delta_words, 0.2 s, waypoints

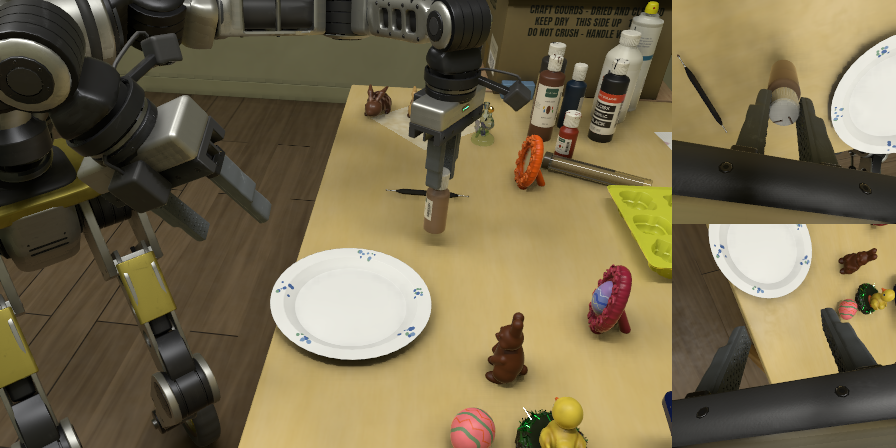R -103 315 446, 51 82 24, 85 -46 -24, 65. L 145 421 701, 0 100 0, -63 0 -78, 24. Camera 541, 0 59 81, 100 0 0

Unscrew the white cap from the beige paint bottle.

R right 11 down 21 near 6 tipaway 7 cw 7 tipright 3 L left 16 up 12 near 38 tipaway 0 close 10
